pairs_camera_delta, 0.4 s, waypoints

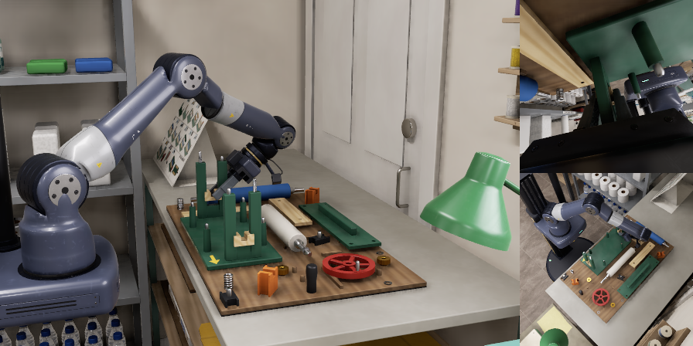R -112 51 1618, -72 69 -5, 29 24 -93, 26. Base. Camera 1415, -1 -97 -25

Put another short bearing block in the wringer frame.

position x=+0 y=+17 z=+4 rotation rx=+0.1 ry=+0.1 rz=-0.3 grip=-1 | base forward=+0 left=+0 turn_left=+0.0
